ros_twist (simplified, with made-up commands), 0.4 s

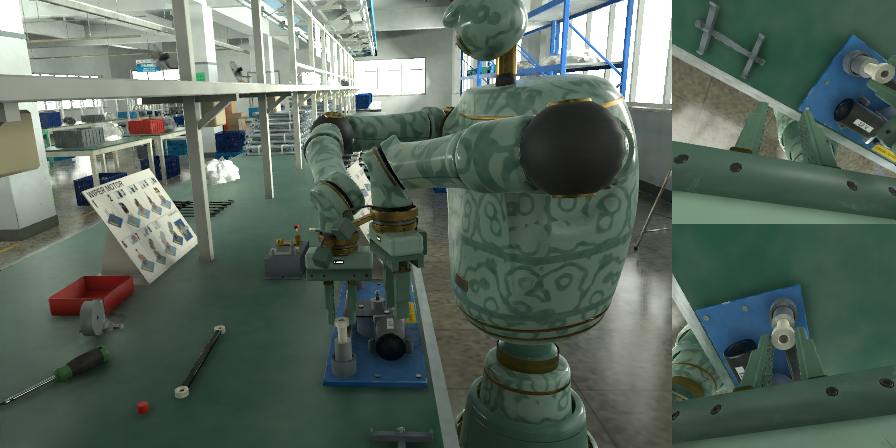R 417 101 116, 0 2 -100, 96 -27 0, 25. L 354 223 181, -2 2 -100, 4 -100 -2, 35. Base. Camera 567 944 500, -17 -96 -25, -98 18 -4

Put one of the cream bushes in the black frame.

right_twist: {linear: {x: 0.000, y: 0.000, z: -0.015}, angular: {x: 0.00, y: 0.01, z: 0.00}}
right_gripper: {position: 0.000}
left_twist: {linear: {x: 0.000, y: 0.000, z: 0.000}, angular: {x: 0.00, y: 0.00, z: 0.00}}
left_gripper: {position: 0.035}
cmd_vel: {linear: {x: 0.000, y: 0.000}, angular: {z: 0.000}}
